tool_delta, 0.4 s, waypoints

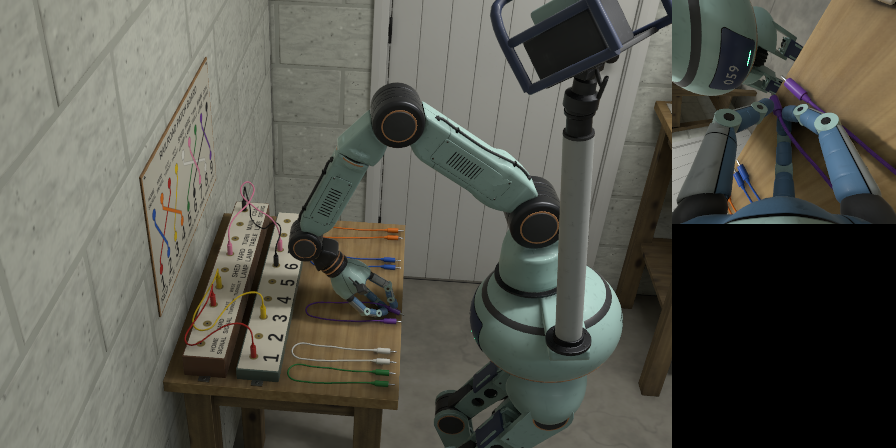R 128 1220 1412, 70 71 -6, -71 70 6, 7, tips 0 -22 150, 6 3 146, -6 3 146. Base. Camera 1239, 1 57 82, 100 -2 0

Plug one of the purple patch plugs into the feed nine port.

R500500500500500500493t500513496i500500500m500500500 B500500500
